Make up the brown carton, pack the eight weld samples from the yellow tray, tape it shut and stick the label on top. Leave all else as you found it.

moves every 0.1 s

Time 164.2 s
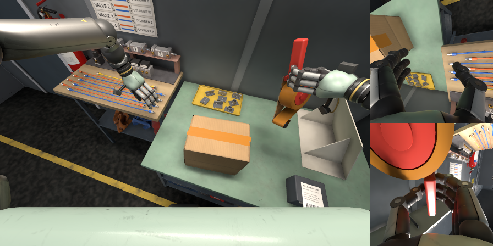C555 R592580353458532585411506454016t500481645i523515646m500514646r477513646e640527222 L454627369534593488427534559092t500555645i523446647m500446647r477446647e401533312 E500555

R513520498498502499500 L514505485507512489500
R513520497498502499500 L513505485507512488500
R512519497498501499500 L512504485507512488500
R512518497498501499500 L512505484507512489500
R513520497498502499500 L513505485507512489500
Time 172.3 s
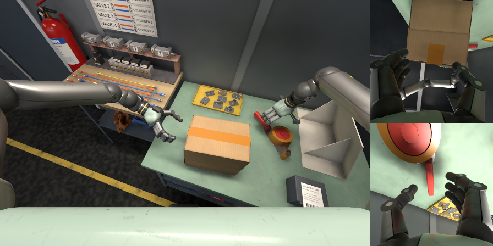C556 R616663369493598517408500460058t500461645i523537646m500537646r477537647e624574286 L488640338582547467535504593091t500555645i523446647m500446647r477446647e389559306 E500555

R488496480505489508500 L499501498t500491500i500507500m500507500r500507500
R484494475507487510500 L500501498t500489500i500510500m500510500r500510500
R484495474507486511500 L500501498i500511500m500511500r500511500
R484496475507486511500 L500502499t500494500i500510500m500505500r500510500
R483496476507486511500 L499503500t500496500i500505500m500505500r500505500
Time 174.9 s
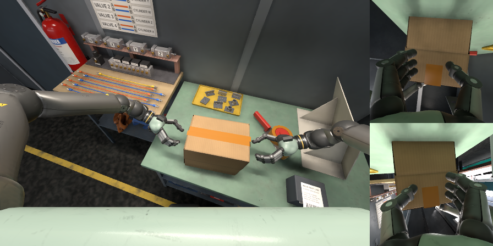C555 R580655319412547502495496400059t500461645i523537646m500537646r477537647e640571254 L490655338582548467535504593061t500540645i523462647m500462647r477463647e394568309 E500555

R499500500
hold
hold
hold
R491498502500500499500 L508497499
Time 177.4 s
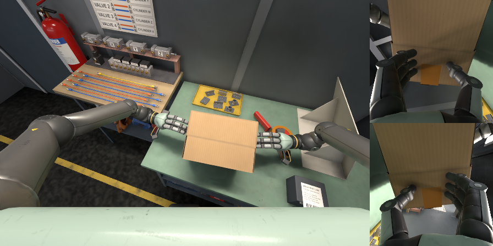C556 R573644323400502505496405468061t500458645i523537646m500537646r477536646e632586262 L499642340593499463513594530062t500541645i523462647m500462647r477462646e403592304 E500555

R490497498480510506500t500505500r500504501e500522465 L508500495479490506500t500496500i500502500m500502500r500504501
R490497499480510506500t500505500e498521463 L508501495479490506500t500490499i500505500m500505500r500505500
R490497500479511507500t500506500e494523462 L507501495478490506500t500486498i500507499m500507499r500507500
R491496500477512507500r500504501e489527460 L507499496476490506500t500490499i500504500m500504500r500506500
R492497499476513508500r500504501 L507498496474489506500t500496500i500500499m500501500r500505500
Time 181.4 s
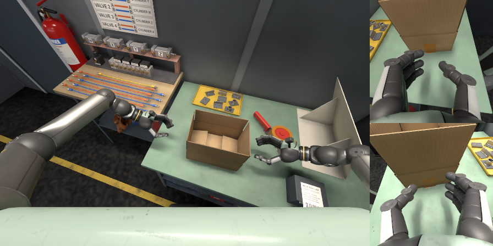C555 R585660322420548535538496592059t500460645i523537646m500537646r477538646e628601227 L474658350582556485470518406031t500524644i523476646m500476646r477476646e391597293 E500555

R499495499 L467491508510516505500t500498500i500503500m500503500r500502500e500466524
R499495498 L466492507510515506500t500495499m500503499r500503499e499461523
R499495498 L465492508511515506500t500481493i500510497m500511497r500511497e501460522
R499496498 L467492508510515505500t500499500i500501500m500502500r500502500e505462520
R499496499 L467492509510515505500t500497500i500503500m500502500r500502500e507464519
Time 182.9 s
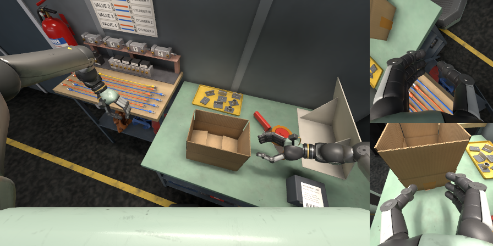C555 R585653322420548535538496592059t500460645i523537646m500537646r477538646e629599225 L420646364540588475408536481024t500522645i523480647m500480647r477480647e395551311 E500555

R499495498 L467492507510515506500
R499496499 L467492507510515506500
R499496499 L467493506510515505500
R500495499 L468493506510515505500
R500495499 L467492506511515506500e490495493
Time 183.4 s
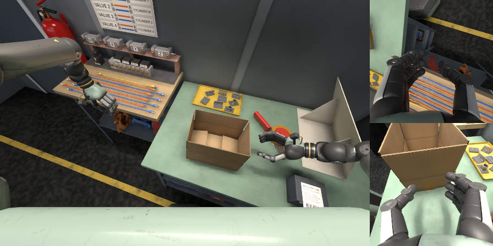C555 R585651322420548535538496592059t500460645i523537646m500537646r477538646e630599225 L402642368524596484405527515024t500522645i523480647m500480647r477480647e393544309 E500555

R499496498 L469493506510514505500e490498494
R499497498 L478495503507510504500e493499495
L491497501
hold
hold
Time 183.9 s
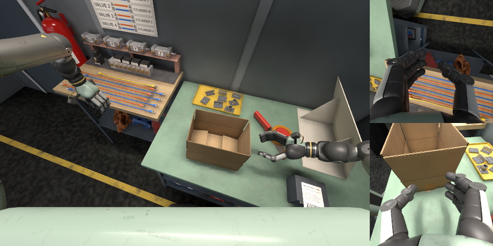C555 R585650322420548535538496592059t500460645i523537646m500537646r477538646e630598225 L395640370518598490406521528024t500522645i523480647m500480647r477480647e389542307 E500555

hold
hold
L500500498
R499499499 L501500497
hold
L500499499
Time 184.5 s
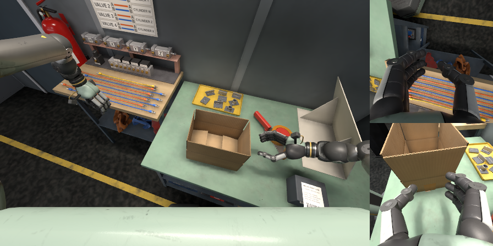C555 R585650322420548535538496592059t500460645i523537646m500537646r477538646e630598225 L395641370518598489406520527024t500522645i523480647m500480647r477480647e389542306 E500555

hold
hold
B500500499
B500500493
B500500483
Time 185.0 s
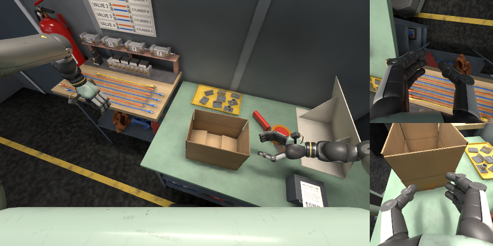C555 R585650322420548535538496592059t500460645i523537646m500537646r477538646e630598226 L395641370518598489406521527024t500522645i523480647m500480647r477480647e388542306 E500555

B500499473
B500499464
B500499455
B500499447
B500499440
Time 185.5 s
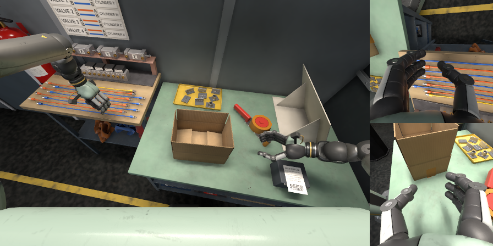C555 R585650322420548535538496592059t500460645i523537646m500537646r477538646e630598228 L395641370518598489406521527024t500522645i523480647m500480647r477480647e387542304 E500555

B500498433
B500498428
B500498425
B500499421
B500498420
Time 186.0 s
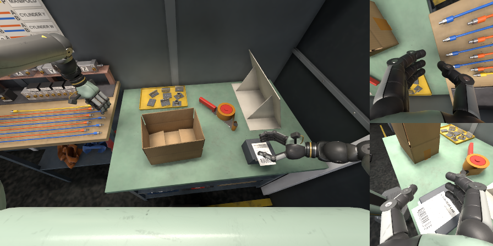C555 R585650322420548535538496592059t500460645i523537646m500537646r477538646e629598229 L395641370518598489406521527024t500522645i523480647m500480647r477480647e386542303 E500555

B500498420
B500498421
B499498422
B499498427
B500499429
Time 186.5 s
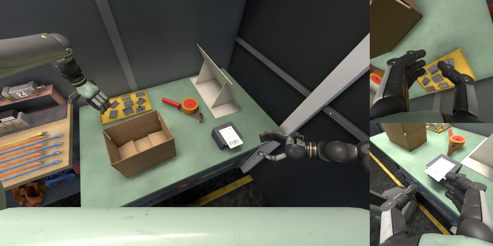C555 R585650322420548535538496592059t500460645i523537646m500537646r477538646e629598228 L395641370518598489406521527024t500522645i523480647m500480647r477480647e386542304 E500555

B500499436
B500499442
B500499450
B500499460
B500499469
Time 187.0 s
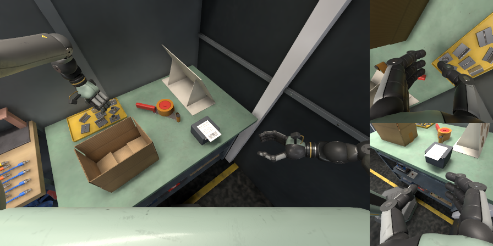C555 R585650322420548535538496592059t500460645i523537646m500537646r477538646e629598226 L395641370518598489406520527024t500522645i523480647m500480647r477480647e388542305 E500555

B500500477
B500500488
hold
hold
R500494502505495495500 L496502499501501500500
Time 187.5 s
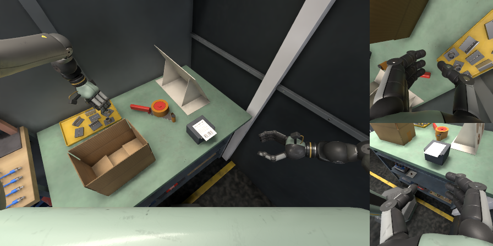C555 R585650322420549535537495593059t500460645i523537646m500537646r477538646e630598225 L395641370518598490406520528024t500522645i523480647m500480647r477480647e389542307 E500555

R500489505509491491500 L493504500502503501500
R500487507510489489500 L491504500503504501500
R500487507510489489500 L491504500503504501500
R501486506511489489500 L491505500503503501500e500507499
R501487506511489489500 L491505500502503502500e498509501
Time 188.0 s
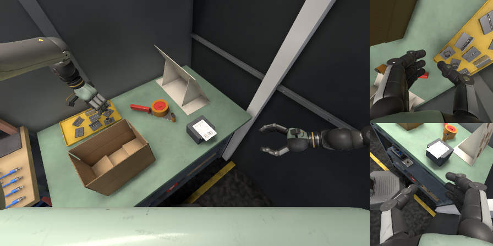C555 R585644326424558530514471595059t500460645i523537646m500537646r477538646e635591230 L390644371516599493408517534024t500522645i523480647m500480647r477480647e387544305 E500555

R500487506511489489500 L492504500502503501500e499508501
R500487506510489489500 L492504500503504501500e498506499
R500487506510489489500 L492505500503504501500e497505499
R500487506511489489500 L491505500503503501500e499507498
R500488506511489489500 L491505499502503502500
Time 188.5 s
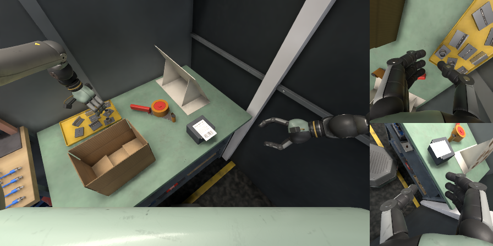C555 R586638330432568527487452587059t500460645i523537646m500537646r477538646e638583236 L386647372513599497410513541024t500522645i523480647m500480647r477480647e385547304 E500555

R501486506511489489500 L491504500502504502500
R501487506510489489500 L492504501503504501500
R500488505510490490500 L492504501503503501500
R500487505511490490500 L492504500503503501500
R500487505511489489500 L492504500503504501500
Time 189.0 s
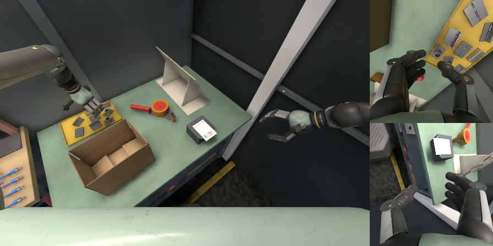C555 R586631334441575528460442570059t500460645i523537646m500537646r477538646e641575240 L381649373511599501413509548024t500522645i523480647m500480647r477480647e383548303 E500555

R500487505510489489500 L491505499503504501500
R500487506510489489500 L491505500502503501500e500509500
R501487505511489489500 L491505500502503501500
R501487505511489489500 L492505500503503501500
R501487505510489489500 L492503500503504501500
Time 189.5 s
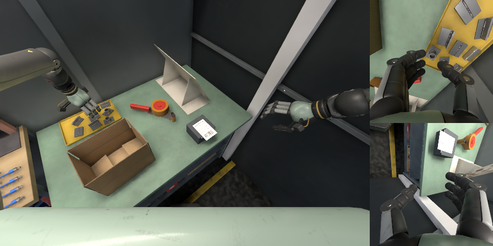C555 R587624338451581532435441548059t500460645i523537646m500537646r477538646e643566243 L377651373509599505416505554024t500522645i523480647m500480647r477480647e381550301 E500555

R500487504510489489500 L491504500503504502500
R501487504511489489500 L492504501503503502500
R501488504511489489500 L492505500502503501500
R501488504511489490500 L492505500502503501500
R500488505511489490500 L492504500503504501500
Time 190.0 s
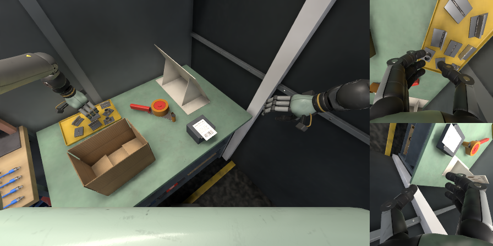C555 R587618342460583539416450520059t500460645i523537646m500537646r477538646e643561244 L372654374507599509419500559024t500522645i523480647m500480647r477480647e380551300 E500555

R501488505510490489500 L492504500503504501500
R501488504510490489500 L491505500503503501500
R501488504511489489500 L491505500503503502500
R501488504511489489500 L492504500503504502500
R501488504511489489500 L492504500502504501500
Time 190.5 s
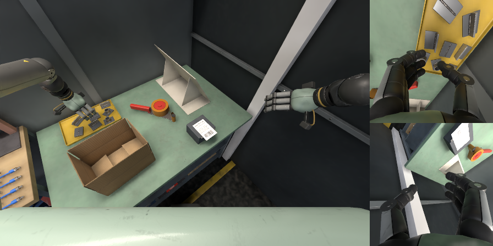C555 R588611346468581549406467494059t500460645i523537646m500537646r477538646e644558245 L367657375505599513424495565024t500522645i523480647m500480647r477480647e379553298 E500555

R501488505510489489500 L492504500502503501500
R501488505510489489500 L492504501503503501500
R501488505511489490500 L492505500503503501500e499509498
R501489504511489490500e501494496 L492505500503503501500e500507500
R500489503510490490500e499519500 L492504499503503501500e499506499
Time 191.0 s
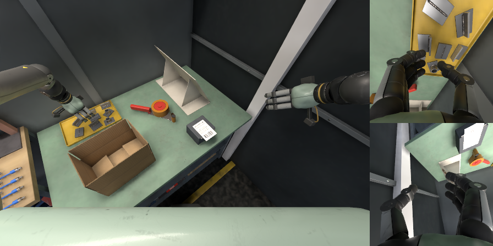C555 R588606350473577558405490469059t500460645i523537646m500537646r477538646e644554244 L363661376504598517428491569024t500522645i523480647m500480647r477480647e378556298 E500555

R502495501506494494500e499518500 L495502499
Re500502500
L501499499500501500500
hold
hold
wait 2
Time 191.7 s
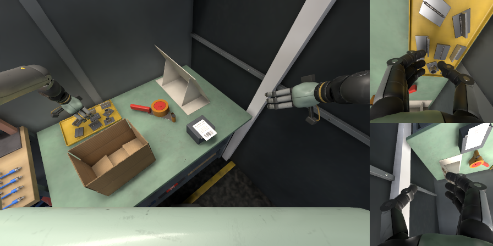C555 R588605350474576560406495466059t500460645i523537646m500537646r477538646e644559243 L362661376504598518429490570024t500522645i523480647m500480647r477480647e377557297 E500555

hold
L501499500
hold
L501499499
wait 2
L501515497500498500500
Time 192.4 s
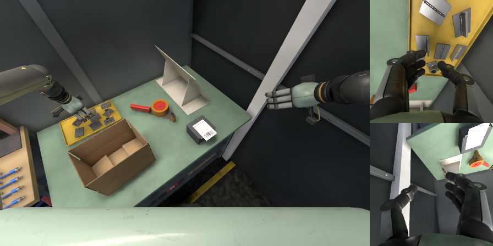C555 R588605350474576560406495466059t500460645i523537646m500537646r477538646e644559243 L362661376504598518429490570024t500522645i523480647m500480647r477480647e377557297 E500555

L501531496500497501500
L501535497501498501500
L500530499501499500500
L499520498
L500512498
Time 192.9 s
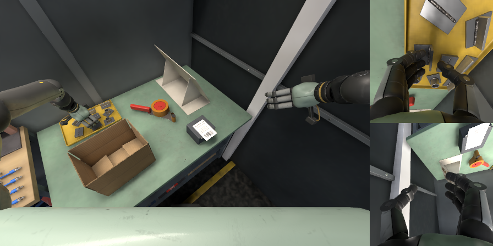C555 R588605350474576560406495466059t500460645i523537646m500537646r477538646e644558243 L363677375503598518427490568024t500522645i523480647m500480647r477480647e382567299 E500555

L500504499
L501501499
hold
hold
Lt500499500i500502500m500502500r500502500
Lt500496500i500506500m500505500r500506500
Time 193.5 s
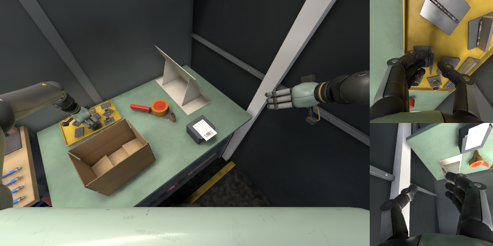C555 R588605350474576560406495466059t500460645i523537646m500537646r477538646e644559243 L363679376503598519427489568023t500521645i523481647m500481647r477481647e382569300 E500555

Lm500505500
Lt500496500i500506500m500505500r500506500
Lt500496500i500506500m500505500r500506500
Lt500496500i500506500m500505500r500506500
Lt500496501i500506500m500505500r500506500
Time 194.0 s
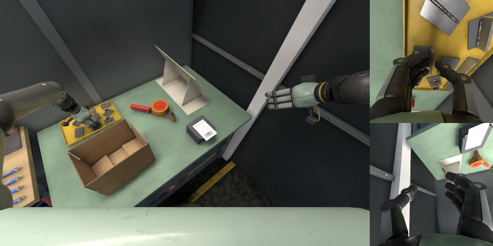C555 R588605350474576560406495466059t500460645i523537646m500537646r477538646e644559243 L363679376503598519427489568010t500516645i523490647m500488647r477490647e382569300 E500555

Lt500496501i500506500m500505500r500506500
Lt500495500i500501499m500505500r500505499
Lt500494500m500506500
Lt500493497i500505498m500503498r500504498
Lt500481490i500512495m500509495r500511495
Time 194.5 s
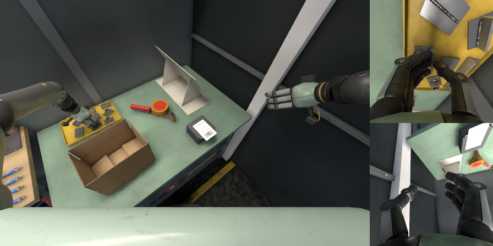C555 R588605350474576560406495466059t500460645i523537646m500537646r477538646e644559243 L363679376503598519427489568002t500512646i523493646m500493647r477493647e382569300 E500555

L500499498t500470481i500518492m500515491r500518491
Lt500468479i500519491m500517491r500519490
L500497498i500519491r500519490
L500490499
L501481499
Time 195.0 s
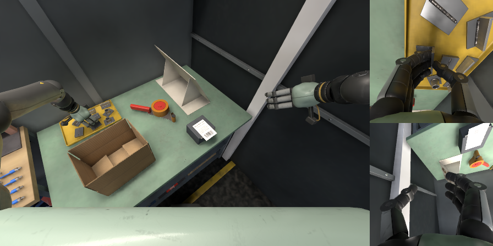C555 R588605350474576560406495466059t500460645i523537646m500537646r477538646e644559243 L363676376503598518427489567000t500510644i523493647m500494646r477494646e382567299 E500555

L505468496t500470480i500520490
L511458491501501499500
L519455485502501497500
L527459480502502497500e476473472
L530461478502502497500
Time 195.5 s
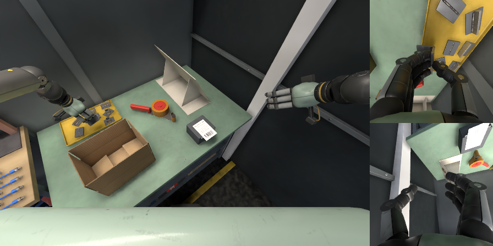C555 R588605350474576560406495466059t500460645i523537646m500537646r477538646e644559244 L372655369506597522428489569000t500510644i523493647m500494646r477494646e369553287 E500555

L530462479502502496500
L530462479502501496500
L530462479502501497500
L530462479502502497500
L530463479502502496500
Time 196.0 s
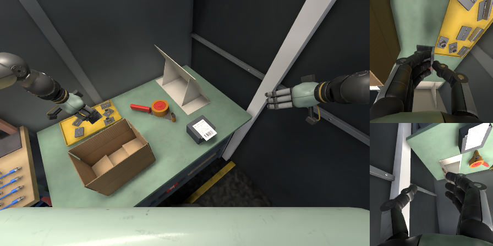C555 R588605351474576560406495466059t500460645i523537646m500537646r477538646e644558244 L388635358512596526429490570000t500510644i523493647m500494646r477494646e360547272 E500555

L531465479501502496500
L532469478
L535477477499502499500
R501499498 L538485475497502499500t500471482i500521489e502492503
L541493472495502500500e504491509
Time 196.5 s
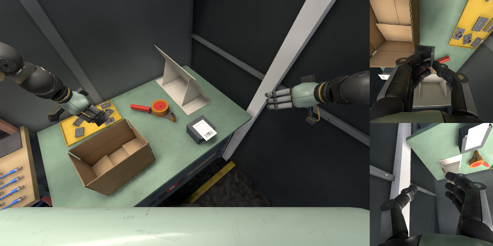C555 R588605351474576560406495466059t500460645i523537646m500537646r477538646e644559244 L407623346515596524431493572000t500510644i523493647m500494646r477494647e358545266 E500555

L542498472495502501500e507493515
L542503472494502501500e509495520
L541505473494502502500e512493525
L538515474493502503500
L532522478493502503500
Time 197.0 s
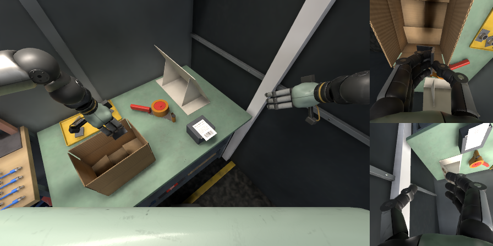C555 R588605351474576560406495466059t500460645i523537646m500537646r477538646e644559244 L429628331511599512434498575000t500510644i523493647m500494646r477494647e363541277 E500555

L520516486495501502500
hold
hold
L498499498500500499500i500522488r500520490
L500502498
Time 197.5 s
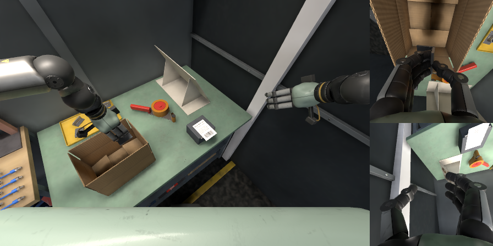C555 R588605351474576560406495466059t500460645i523537646m500537646r477538646e644559244 L432631329510599509434500575000t500510644i523494647m500494646r477494647e366542283 E500555

L505518497
L509534496500501499500
L509543495e507518512
L506545494e507518512
L504543493e507518509
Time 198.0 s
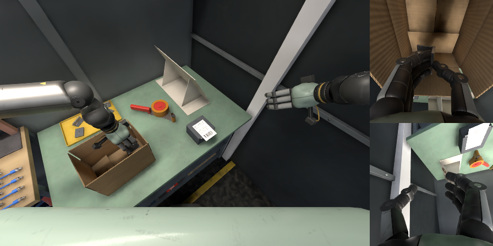C555 R588606351474576560406495466059t500460645i523537646m500537646r477538646e643559243 L436652327511599509435500576000t500510644i523494646m500494646r477494647e369550287 E500555

L505543492e507521509
L506544490e510524510
L507542490e511523510
L505536493e509519508
L502529496
